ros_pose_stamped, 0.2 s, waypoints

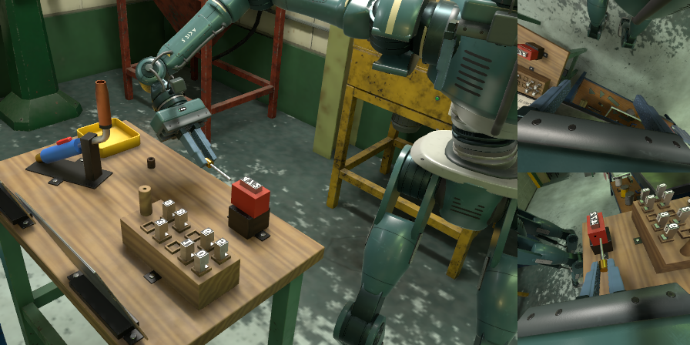R 292 -491 103, 22 78 -58, 96 -27 0, 14. L 287 -34 368, 0 0 -100, 0 100 0, 110. Base. Camera 1014 -17 630, -75 -37 -54, -48 88 6
right_pose: {position: {x: 0.2919, y: -0.4912, z: 0.1025}, orientation: {x: -0.710, y: -0.536, z: -0.365, w: 0.274}}
right_gripper: {position: 0.0144}
left_pose: {position: {x: 0.2866, y: -0.0344, z: 0.3679}, orientation: {x: 0.000, y: -1.000, z: 0.001, w: 0.000}}
left_gripper: {position: 0.1100}
base: {forward: 0.0000, left: 0.0000, turn_left: 0.000}

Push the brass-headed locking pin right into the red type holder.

right_pose: {position: {x: 0.2811, y: -0.4903, z: 0.0902}, orientation: {x: -0.693, y: -0.522, z: -0.398, w: 0.298}}
right_gripper: {position: 0.0000}
left_pose: {position: {x: 0.2865, y: -0.0342, z: 0.3679}, orientation: {x: 0.000, y: -1.000, z: 0.000, w: 0.000}}
base: {forward: -0.0005, left: 0.0000, turn_left: 0.000}
